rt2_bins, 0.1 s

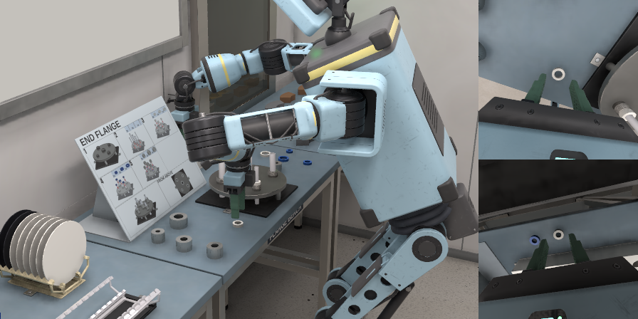R 649 -297 46, 0 1 -100, -17 -98 -1, 41. L 344 157 49, 0 0 -100, -1 -100 0, 47. Base. Camera -121 1867 908, 24 -90 -37, -97 -26 -1

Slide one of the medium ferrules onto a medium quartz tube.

0 128 128 128 128 128 128 160 128 128 121 128 128 128 146 128 128 128
